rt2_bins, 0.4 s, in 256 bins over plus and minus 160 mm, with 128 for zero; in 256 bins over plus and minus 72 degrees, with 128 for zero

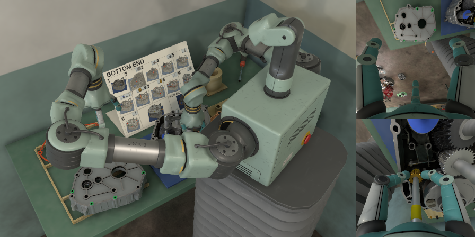R 359 -76 129, 1 0 -100, 39 -92 0, 28, tips 0 -22 146, 19 11 147, -19 11 147. L 465 261 402, 0 0 -100, 0 -100 0, 142, tips 0 82 147, 71 -41 147, -71 -41 147. Base. Camera -295 785 1295, 46 -54 -70, -76 -65 0

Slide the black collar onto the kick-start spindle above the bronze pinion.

0 128 128 131 128 128 128 194 128 127 128 130 129 128 127 129 128 128 128 128 128 128 128 0 128 128 128 128 128 128 128 128 128 128 128 128
